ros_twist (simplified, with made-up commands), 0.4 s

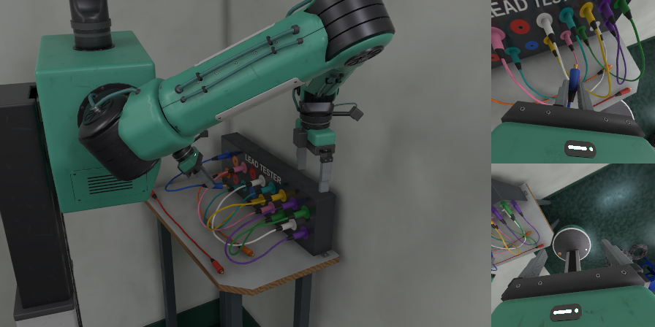R 489 -108 1221, 0 0 -100, 0 -100 0, 110. L 374 396 973, 57 -21 -79, -34 -94 1, 18. Base. Camera 21 -1059 1738, 28 86 -42, 95 -31 0

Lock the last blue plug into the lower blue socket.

right_twist: {linear: {x: 0.001, y: 0.001, z: 0.000}, angular: {x: 0.00, y: 0.00, z: 0.00}}
right_gripper: {position: 0.110}
left_twist: {linear: {x: 0.189, y: 0.149, z: -0.127}, angular: {x: 0.01, y: 0.01, z: 0.97}}
left_gripper: {position: 0.000}
cmd_vel: {linear: {x: 0.000, y: 0.000}, angular: {z: 0.000}}
